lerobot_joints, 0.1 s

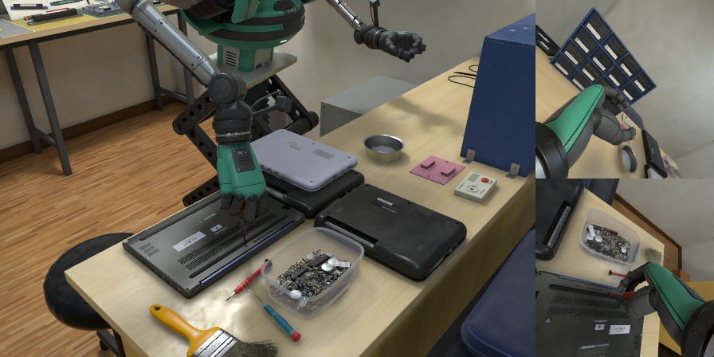R joints 29 115 -53 115 -105 43 -128, 339 -533 92, -28 4 -96, 82 -51 -26, 10, tips 16 32 124, 25 58 125, 6 56 125, -10 44 56, -22 42 50. L joints -66 59 31 137 41 22 95, 363 211 207, 37 -93 -2, -93 -36 -3, 42, tips 15 -18 124, 23 -75 126, 6 -75 125, -10 -40 66, -21 -39 60. Torso joints 229. Base. Camera 765 -1092 584, -47 72 -51, 84 54 -2
{"right_j1.pos": 29.2, "right_j2.pos": 114.7, "right_j3.pos": -53.5, "right_j4.pos": 114.8, "right_j5.pos": -105.3, "right_j6.pos": 42.6, "right_j7.pos": -127.8, "right_grip.pos": 10, "right_thumb_x.pos": 16.0, "right_thumb_y.pos": 32.4, "right_thumb_z.pos": 124.1, "right_index_x.pos": 24.5, "right_index_y.pos": 58.0, "right_index_z.pos": 125.1, "right_middle_x.pos": 5.9, "right_middle_y.pos": 56.2, "right_middle_z.pos": 124.7, "right_ring_x.pos": -10.1, "right_ring_y.pos": 43.9, "right_ring_z.pos": 56.1, "right_little_x.pos": -21.6, "right_little_y.pos": 42.3, "right_little_z.pos": 50.5, "left_j1.pos": -65.7, "left_j2.pos": 58.6, "left_j3.pos": 30.7, "left_j4.pos": 137.2, "left_j5.pos": 40.9, "left_j6.pos": 22.2, "left_j7.pos": 94.8, "left_grip.pos": 44, "left_thumb_x.pos": 14.5, "left_thumb_y.pos": -18.1, "left_thumb_z.pos": 124.5, "left_index_x.pos": 23.2, "left_index_y.pos": -74.8, "left_index_z.pos": 125.6, "left_middle_x.pos": 5.9, "left_middle_y.pos": -74.9, "left_middle_z.pos": 125.4, "left_ring_x.pos": -10.2, "left_ring_y.pos": -40.4, "left_ring_z.pos": 66.1, "left_little_x.pos": -21.4, "left_little_y.pos": -38.8, "left_little_z.pos": 59.6, "t1.pos": 229.5, "forward.pos": 0.0, "left.pos": 0.0, "turn_left.pos": 0.0}

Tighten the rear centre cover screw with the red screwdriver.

{"right_j1.pos": 29.0, "right_j2.pos": 114.1, "right_j3.pos": -53.4, "right_j4.pos": 114.4, "right_j5.pos": -105.6, "right_j6.pos": 42.6, "right_j7.pos": -127.5, "right_grip.pos": 1, "right_thumb_x.pos": 17.5, "right_thumb_y.pos": 48.5, "right_thumb_z.pos": 119.0, "right_index_x.pos": 22.2, "right_index_y.pos": 48.2, "right_index_z.pos": 121.3, "right_middle_x.pos": 5.6, "right_middle_y.pos": 50.6, "right_middle_z.pos": 122.0, "right_ring_x.pos": -9.9, "right_ring_y.pos": 43.6, "right_ring_z.pos": 55.7, "right_little_x.pos": -21.2, "right_little_y.pos": 42.4, "right_little_z.pos": 50.5, "left_j1.pos": -65.7, "left_j2.pos": 58.6, "left_j3.pos": 30.6, "left_j4.pos": 137.2, "left_j5.pos": 40.9, "left_j6.pos": 22.2, "left_j7.pos": 94.7, "left_grip.pos": 44, "left_thumb_x.pos": 14.6, "left_thumb_y.pos": -18.2, "left_thumb_z.pos": 124.5, "left_index_x.pos": 23.2, "left_index_y.pos": -74.9, "left_index_z.pos": 125.5, "left_middle_x.pos": 5.9, "left_middle_y.pos": -75.0, "left_middle_z.pos": 125.4, "left_ring_x.pos": -10.2, "left_ring_y.pos": -40.5, "left_ring_z.pos": 65.6, "left_little_x.pos": -21.1, "left_little_y.pos": -38.8, "left_little_z.pos": 59.6, "t1.pos": 229.5, "forward.pos": 0.0, "left.pos": 0.0, "turn_left.pos": 0.0}
